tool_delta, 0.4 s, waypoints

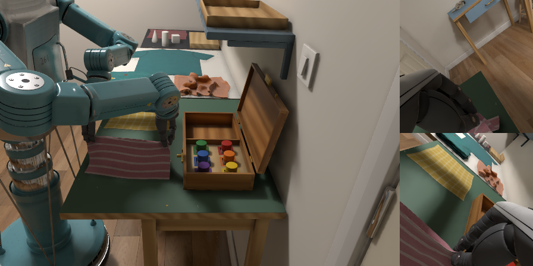R -75 479 781, 0 100 0, 12 0 99, 0, tips 16 33 124, 21 46 124, 3 44 124. L -290 478 776, -10 100 -1, -16 -1 99, 0, tips 18 -41 122, 21 -54 124, 6 -46 125. Base. Camera 583, 2 50 87, 100 -5 0

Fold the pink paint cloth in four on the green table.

R503513470500500500500t503529489i498482491m502493496 L500515471500502499500t501478490i499512495m498508495 B500500500
